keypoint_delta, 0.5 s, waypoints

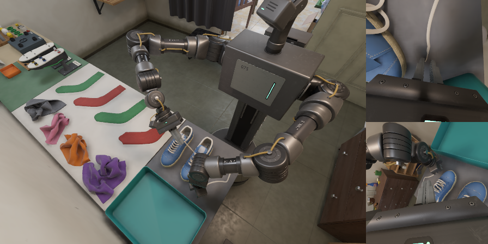R -38 653 343, 48 65 -58, -85 50 -14, 0. L 37 907 206, 0 100 0, 25 0 -97, 14. Base. Camera 920, -4 83 56, 100 4 0

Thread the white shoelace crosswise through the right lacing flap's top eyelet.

R500500500504498500496502499 L517462502485501504480499502 B500500500
